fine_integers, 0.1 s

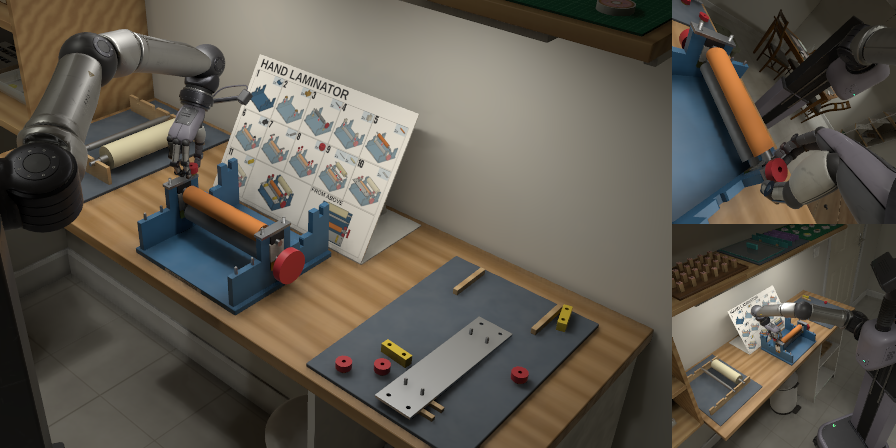R 421 -410 999, 0 0 -100, -75 66 0, 29, tips 12 18 105, 20 60 106, 5 60 105, -8 34 55. Base. Camera -1004 -232 1779, 80 -27 -54, -30 -95 2
42054,-40980,99914,12867,-28625,-45,2948,1247,1825,10454,1959,6027,10577,547,6038,10527,-807,3400,5524,0,0,0

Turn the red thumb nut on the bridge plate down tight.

42058,-40993,99903,13087,-28524,-68,2912,1308,1862,10453,2004,5977,10528,550,6052,10529,-798,3401,5510,-5,-10,1
